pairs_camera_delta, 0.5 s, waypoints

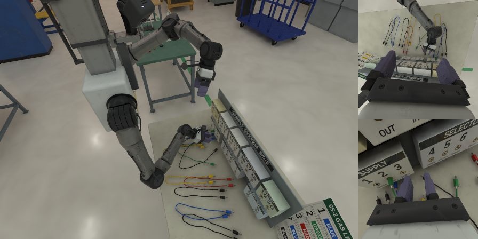R 189 121 1103, 91 30 29, -4 75 -66, 28. L 95 -141 803, -22 84 50, -6 -52 85, 94. Base. Camera 1033, -6 -67 -74

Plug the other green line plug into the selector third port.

R: position x=-16 y=+97 z=-39 rotation rx=+1.0 ry=+13.6 rz=+15.1 | L: position x=+0 y=+0 z=+0 | base forward=+0 left=+0 turn_left=+0.0
